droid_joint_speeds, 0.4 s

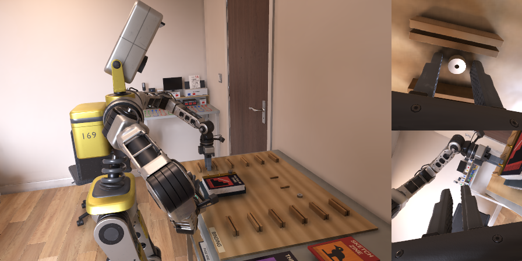R joints 59 68 -127 117 -137 -56 -129, 270 -113 148, 32 93 19, 57 -3 -82, 13. L joints 76 57 -105 101 -104 66 -132, 411 281 22, 0 0 -100, 0 -100 0, 38. Torso joints 468. Base. Camera 112 -1045 604, 17 95 -27, 98 -20 -5

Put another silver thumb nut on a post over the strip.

[0.00, 0.00, 0.00, 0.00, 0.00, 0.00, 0.00, 0.88, 0.00, 0.00, 0.00, 0.00, 0.00, 0.00, 0.00, 1.00, 0.000, 0.000, 0.000, 0.000]
